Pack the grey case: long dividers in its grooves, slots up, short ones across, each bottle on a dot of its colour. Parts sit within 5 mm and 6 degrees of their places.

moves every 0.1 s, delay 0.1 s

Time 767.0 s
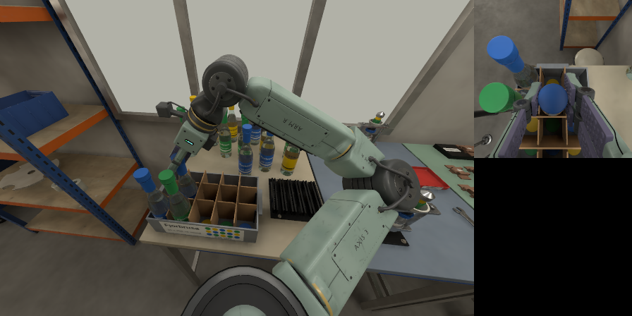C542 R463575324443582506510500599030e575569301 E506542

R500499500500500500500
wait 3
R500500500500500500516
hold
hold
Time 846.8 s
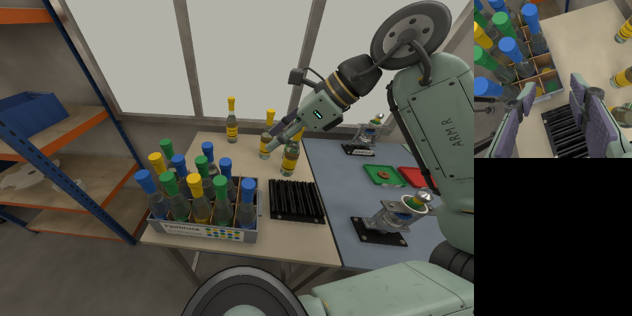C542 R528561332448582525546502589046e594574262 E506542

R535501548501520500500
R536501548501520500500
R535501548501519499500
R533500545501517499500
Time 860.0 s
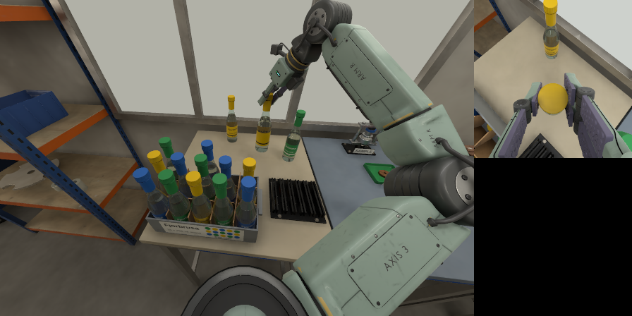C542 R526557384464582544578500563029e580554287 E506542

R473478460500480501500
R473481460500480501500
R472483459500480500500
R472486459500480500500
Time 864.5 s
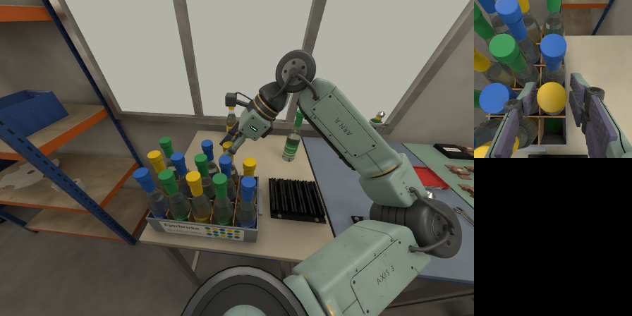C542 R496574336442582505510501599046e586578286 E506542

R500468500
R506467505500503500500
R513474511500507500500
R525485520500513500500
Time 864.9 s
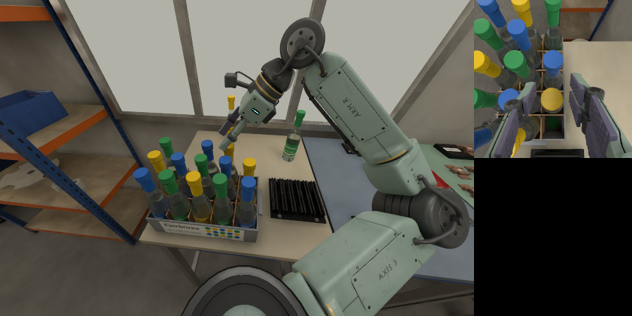C542 R496563337443582506512501599046e585570287 E506542

R534494528500518500500
R540500533500521500500
R542501535501522499500
R544501535500523499500
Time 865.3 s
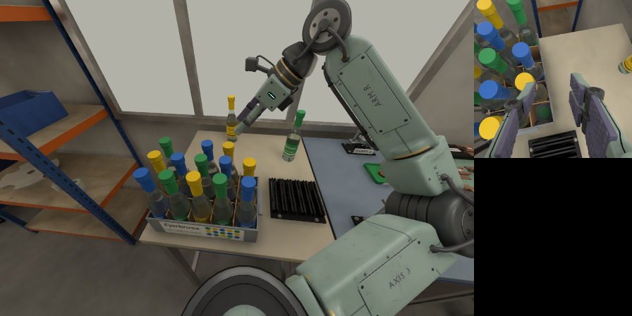C542 R509559347445582518534501594046e586567282 E506542

R544500535500523500500
R543500535501523500500
R544501536501524499500
R543501535500523499500
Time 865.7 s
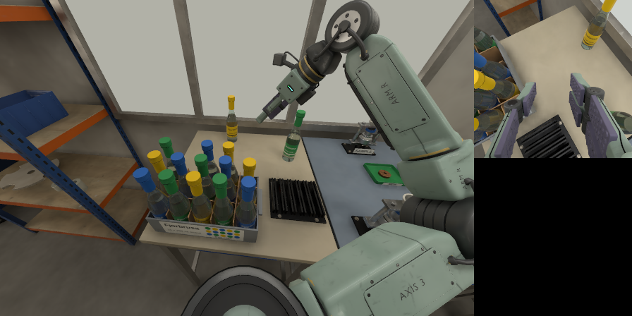C542 R527559362454582535562501579046e588564277 E506542

R544500536500523499500
R543500535501523499500
R543501534501523499500
R541500533501522499500
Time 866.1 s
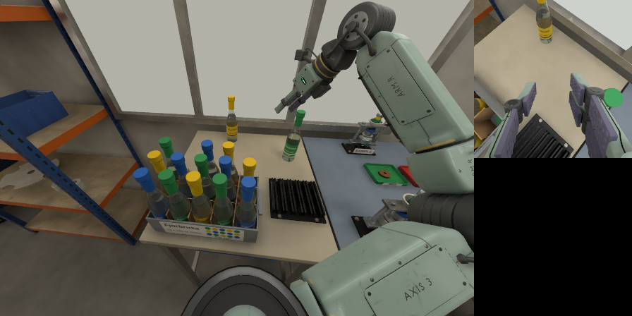C542 R544559376468582547584501555046e587560277 E506542

R538500531501520500500
R528500523501516500500
R519501514500510499500
R508500508500505499500
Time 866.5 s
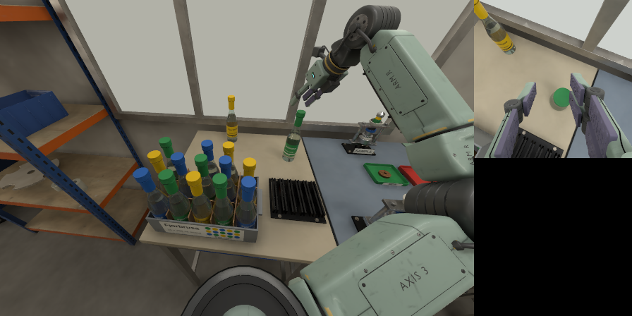C542 R560560388482582554595501530046e585556279 E506542

hold
R500500501
hold
hold
R500504500
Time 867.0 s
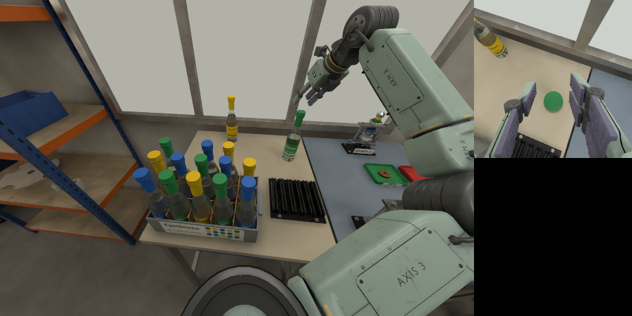C542 R562559391485582555597500526046e584555280 E506542

R500509500
R500518500501500500500
R500526500
R501529500
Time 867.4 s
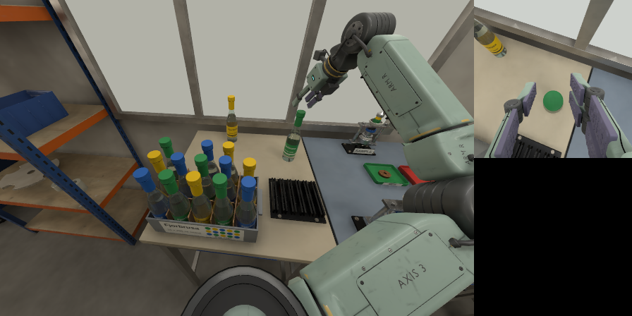C542 R562563391485582555597500526046e585557279 E506542

R501526500
R500520500
R499514499
R500508499500501500500
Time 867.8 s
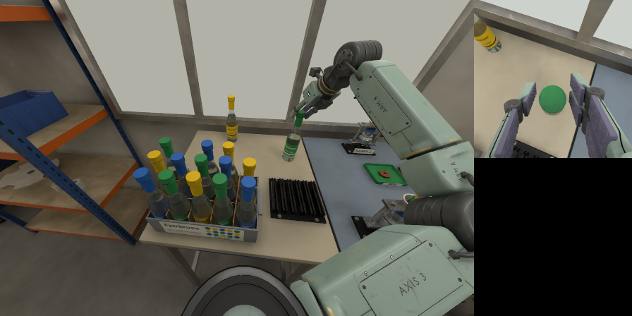C542 R562574391485582556597500526046e588563277 E506542

hold
hold
R500500500500500500460
R500500500500500500460
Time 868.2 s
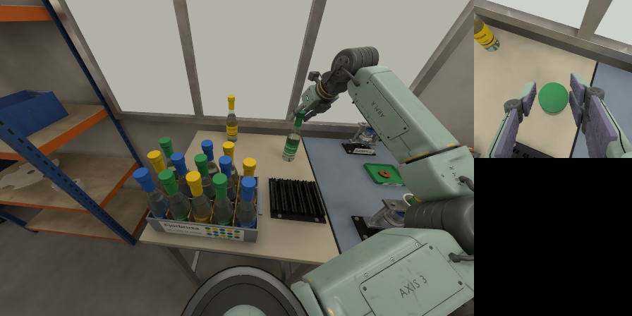C542 R562576390486582556597500525046e588564276 E506542

R500500500500500500460
R500499500500500500460
R500499500500500500465
hold
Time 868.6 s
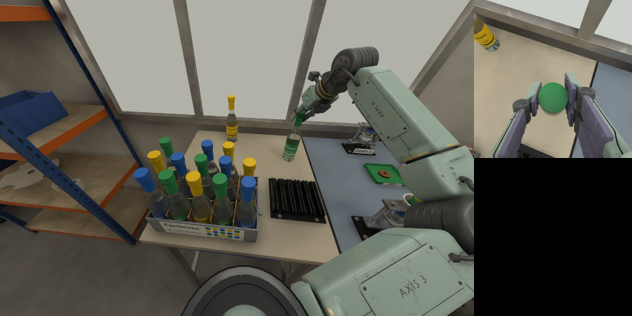C542 R562576390486582556597500525030e588564276 E506542

hold
hold
hold
R500494500
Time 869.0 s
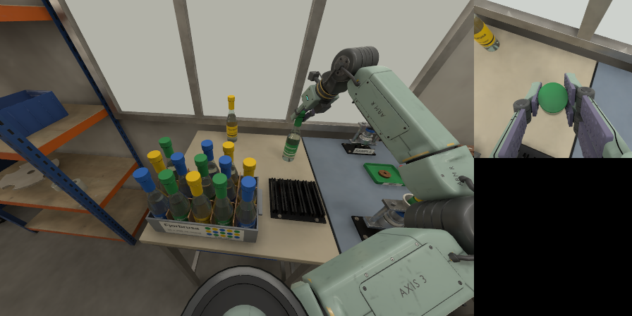C542 R562576390486582556597500525029e588564276 E506542

R500487500
R498475498500499500500
R495463494500498500500
R488462486501493500500
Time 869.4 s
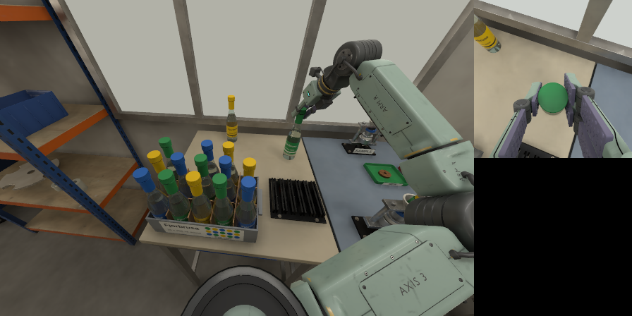C542 R562571390485582555597500525029e587562277 E506542

R480469479501486500500
R475476474501481500500
R472479471500479500500
R471480469500479500500
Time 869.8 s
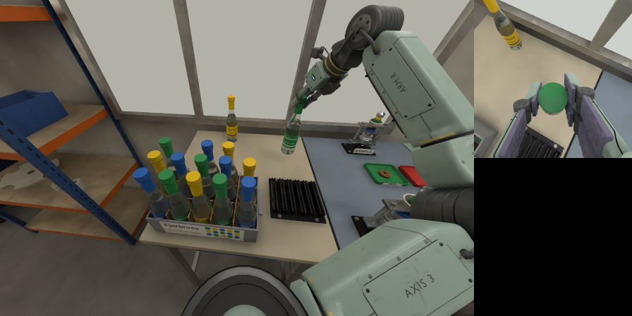C542 R555558383476582553591500541029e586557276 E506542

R471480468500479500500
R470482468501479500500
R470484468500479500500
R470486468500479500500
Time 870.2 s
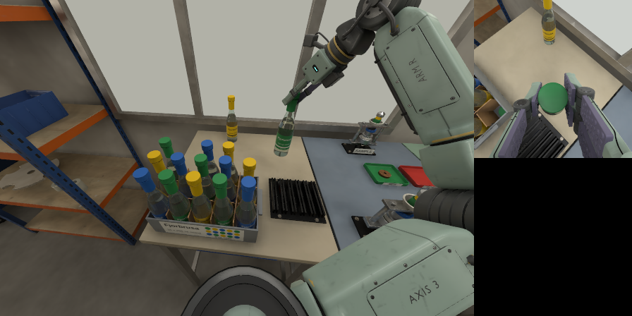C542 R543551370462582544575500566029e586557275 E506542

R469487467500479500500
R469490467500480500500
R469493466500479500500
R470495467500479500500
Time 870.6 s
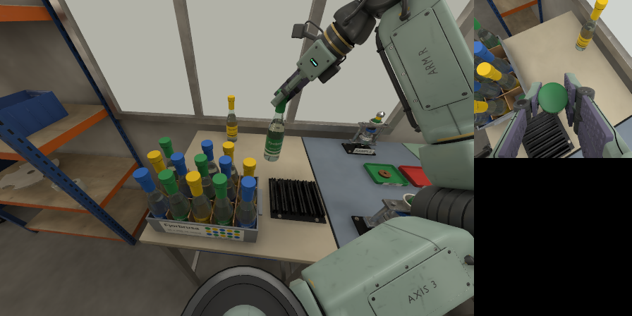C542 R531546356452582531553499585029e586557277 E506542

R469497466500479500500e500498498
R469501467500480500500e500496497
R470504467500480500500e500502502
R478505475500484500500e499507508
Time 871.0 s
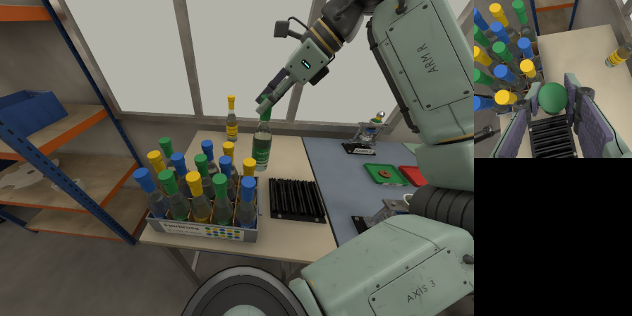C542 R518545343445582516527499596029e586557277 E506542

R485506483499489500500e500508506
R492504491499494500500e500504503
hold
hold
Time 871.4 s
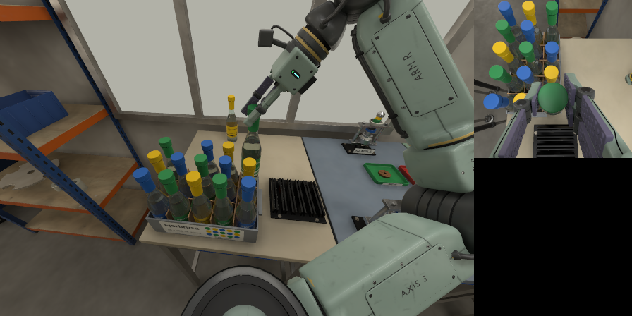C542 R511547335443582506510500599029e586560279 E506542

hold
R501503500
R501507500500500501500
R501512500
R501517500
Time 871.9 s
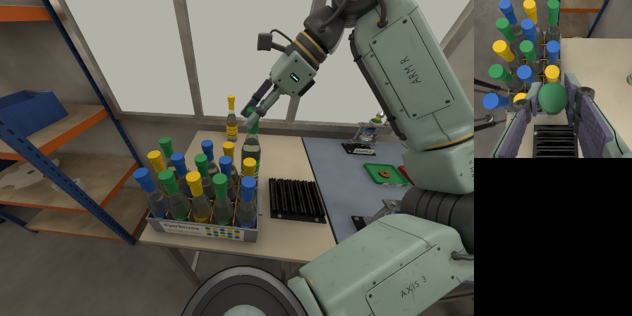C542 R511549335443582506510500600029e586561279 E506542

R500525500
R500532500
R501536500
R500537500
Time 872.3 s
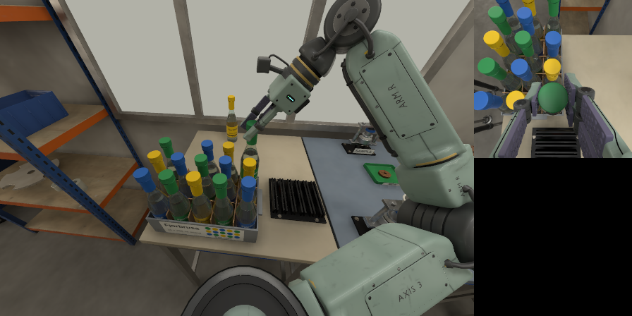C542 R511559335442581506510500599030e589569278 E506542

R500529499
R500522499
R501514500
R501510500
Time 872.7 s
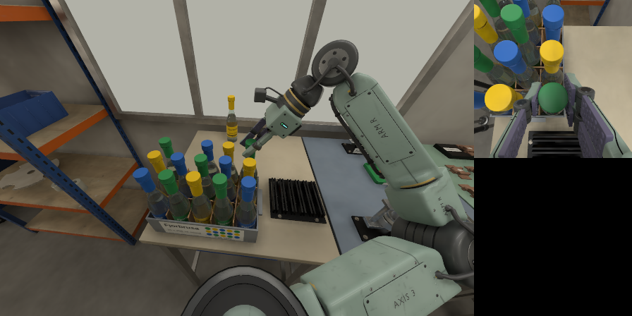C542 R511572335442581506510500600029e591578275 E506542

hold
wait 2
R500499500500500500500
hold
hold
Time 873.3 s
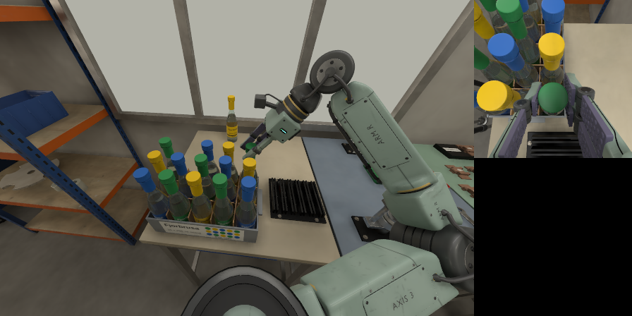C542 R511575335442581506510500599029e591580275 E506542

hold
R500500500500500500516
hold
hold
hold
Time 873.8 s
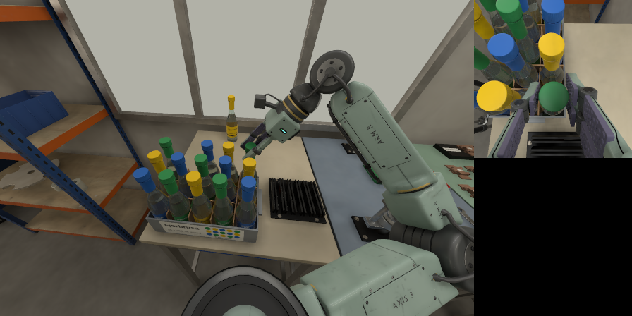C542 R511575335442581506510500599038e591580275 E506542

hold
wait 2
R500495500
R500489500500500499500
R500477500
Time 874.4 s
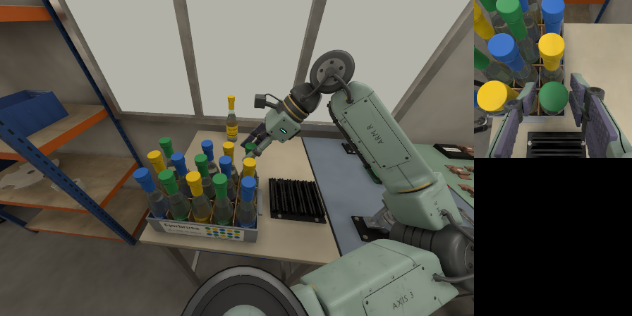C542 R511574335442581506510500599046e591580275 E506542

R500466501
R498466511500504500500
R495477523500508500500
R493489538500513500500
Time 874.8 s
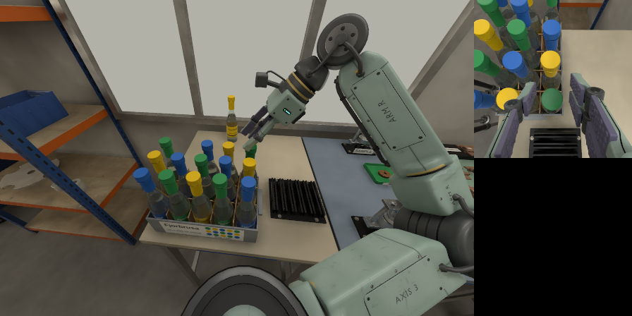C542 R511562336443582507512499599046e589571278 E506542

R491496550500517501500
R491499556500520501500
R490500558500520500500
R490501559501521500500
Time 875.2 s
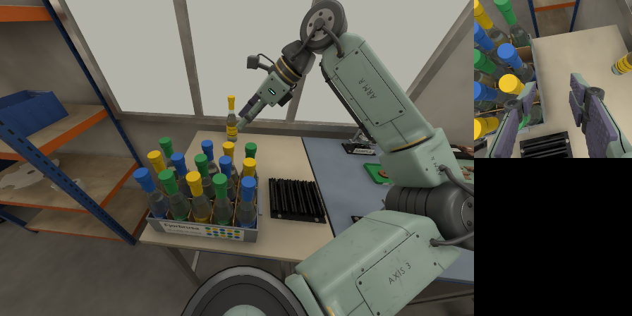C542 R507559355445582519533501594046e584563285 E506542

R490501560501521500500
R491501559501521500500
R490500559501521500500
R490500559501521500500
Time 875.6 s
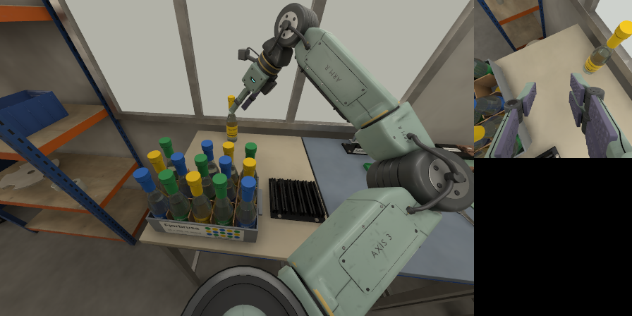C542 R503559379453582533558501581046e576555295 E506542

R490500559501521500500
R491500559501521499500
R491500559501521499500e462495533
R491500556501520500500e460499533
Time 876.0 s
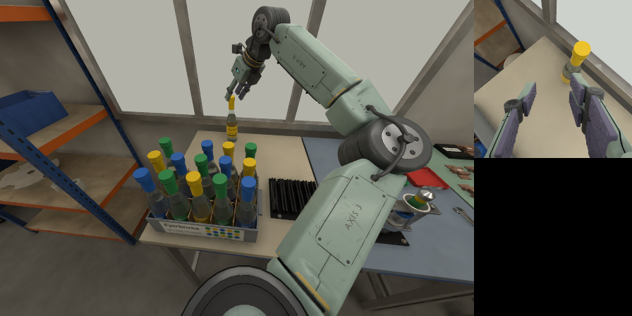C542 R499559403464582544579501561046e563548306 E506542

R492502551501518500500
R494500540502515499500
R495500527502510499500
R498500513501505500500
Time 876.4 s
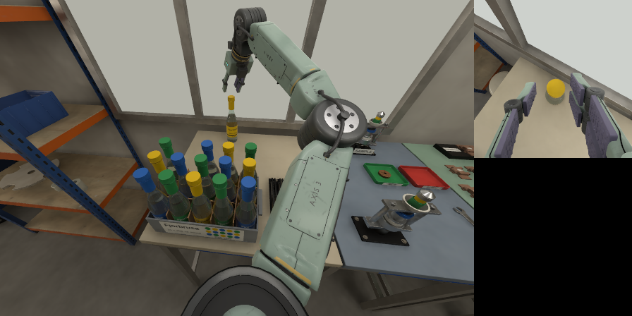C542 R495559423477582552592501540046e546546318 E506542

R500501506
hold
hold
R500505500
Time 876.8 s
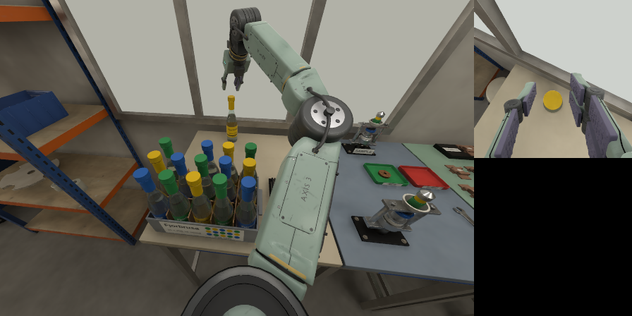C542 R495559427479582553593500536046e543546319 E506542

R500511500
R500521501
R500527501
R500529500
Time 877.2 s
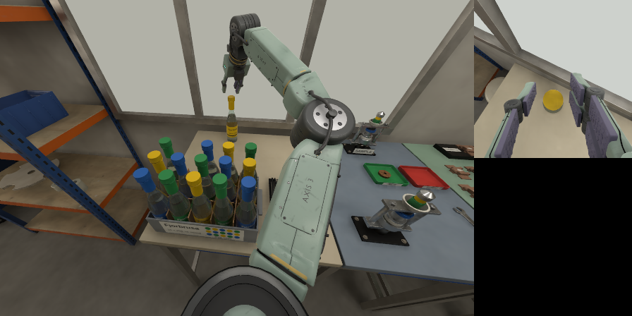C542 R495564427479582554593500536046e545548319 E506542

R500526500
R500519500
R500514500
hold
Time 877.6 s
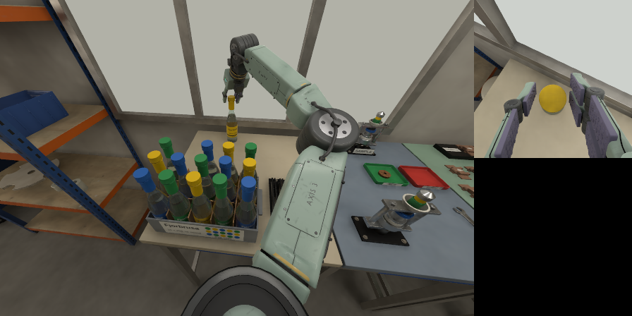C542 R495574427479582554593500536046e549553319 E506542

R500502500
hold
R500500500500500500460
R500500500500500500460
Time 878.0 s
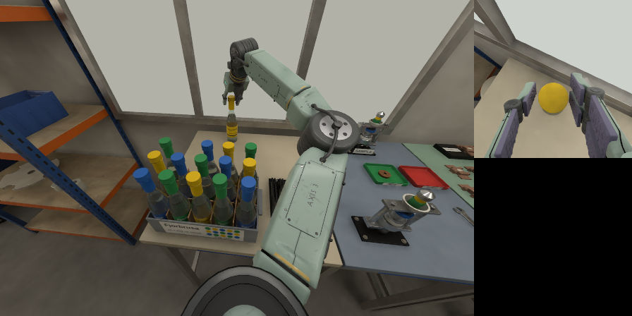C542 R495576427479582554593500536046e549554319 E506542

R500500500500500500460
R500500500500500500460
R500500500500500500465
hold
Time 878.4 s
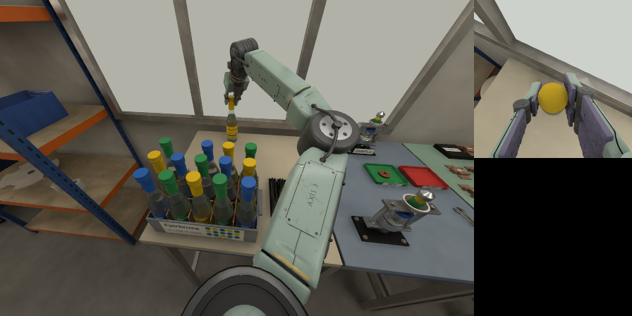C542 R495576427479582554593500536030e549554319 E506542

hold
hold
R500496500
R500490500
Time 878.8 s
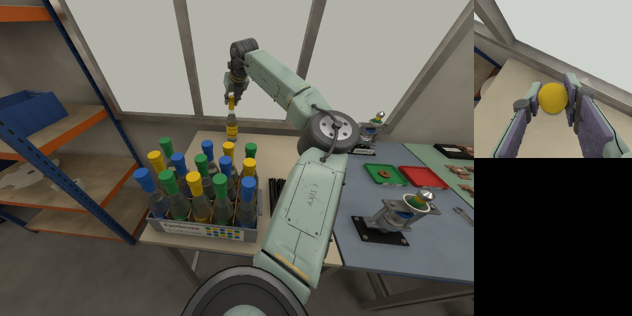C542 R495576427479582554593500536030e549554319 E506542

R499477498
R497462493501499500500
R493454482501494500500
R487457470501487500500e504490493
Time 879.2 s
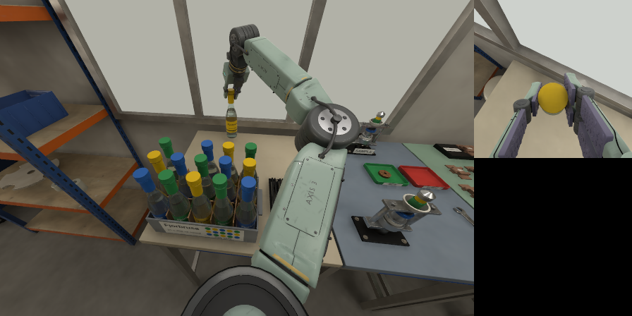C542 R494566425478582553593500537029e547550319 E506542

R484464460500483500500e510500494
R482469456500481500500
R481473452500481500500
R479477449500480500500
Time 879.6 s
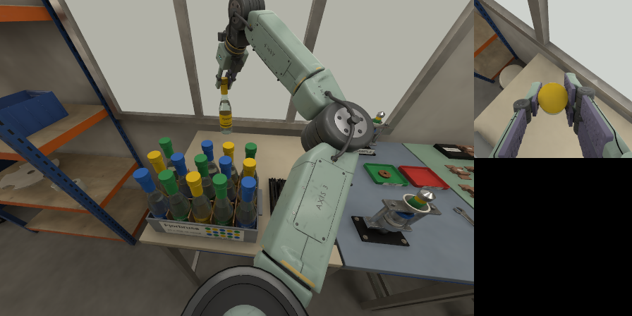C542 R487551409467582547581500558029e550547316 E506542

R479483448500480500500
R478488446500480500500
R478493445500480500500
R478497445500481500500
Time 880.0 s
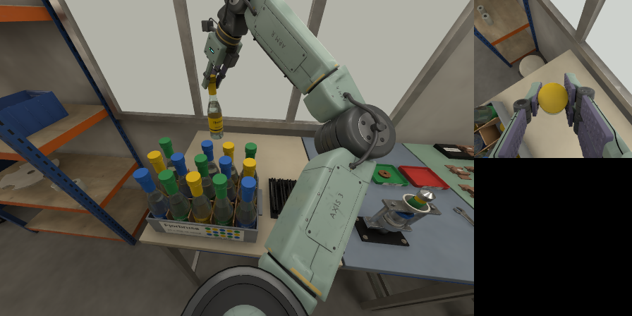C542 R479545387455582536562499578029e556547311 E506542

R478499445499482500500
R479500445499483500500
R481499445500483500500
R483500446500482500500
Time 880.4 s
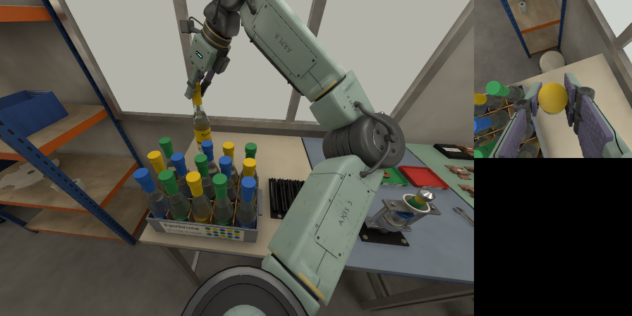C542 R470545365448582524541500591029e560549309 E506542

R487501448500481500500e503513504
R491504453499481500500e504513503
R495506463499485500500e506508498
R498506474499490500500e506504496
